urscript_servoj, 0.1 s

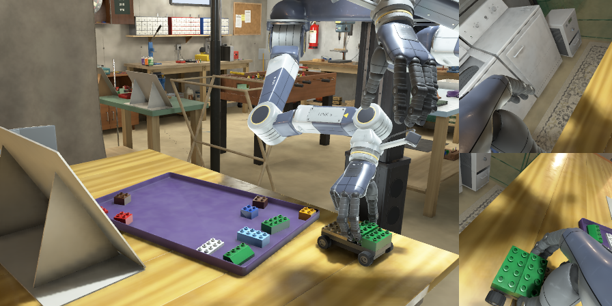R joints -43 48 -60 70 3 -83 94, 300 303 1025, -3 24 -97, 99 16 1, 58, tips 15 10 124, 24 83 125, 7 83 125, -10 43 56, -22 42 51. L joints 82 97 -64 116 69 -108 96, 406 402 1299, 15 -7 -99, -39 -92 1, 96, tips 15 12 123, 21 -106 124, 4 -106 125, -13 -107 122, -28 -104 102. Torso joints 752. Base. Camera 1008 854 1426, -54 -80 -27, -83 56 1
servoj([-0.7535, 0.8461, -1.0545, 1.2154, 0.0579, -1.4548, 1.6376]) # right
rq_move(101) # right
set_thumb([0.015, 0.010, 0.124]) # right
set_index([0.024, 0.083, 0.125]) # right
set_middle([0.007, 0.083, 0.125]) # right
set_ring([-0.010, 0.043, 0.056]) # right
set_little([-0.022, 0.042, 0.051]) # right
servoj([1.4234, 1.6953, -1.1143, 2.0185, 1.1993, -1.8834, 1.6715]) # left
rq_move(0) # left
set_thumb([0.015, 0.012, 0.123]) # left
set_index([0.021, -0.106, 0.124]) # left
set_middle([0.004, -0.106, 0.125]) # left
set_ring([-0.013, -0.107, 0.122]) # left
set_little([-0.028, -0.104, 0.102]) # left
set_torso([0.752])
set_base([0.000, 0.000, 0.0000])

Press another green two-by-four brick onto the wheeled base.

servoj([-0.7547, 0.8393, -1.0569, 1.2086, 0.0525, -1.4451, 1.6420]) # right
rq_move(140) # right
set_thumb([0.016, 0.033, 0.121]) # right
set_index([0.023, 0.071, 0.124]) # right
set_middle([0.006, 0.072, 0.123]) # right
set_ring([-0.011, 0.043, 0.055]) # right
set_little([-0.021, 0.041, 0.051]) # right
set_base([0.000, 0.000, 0.0001])
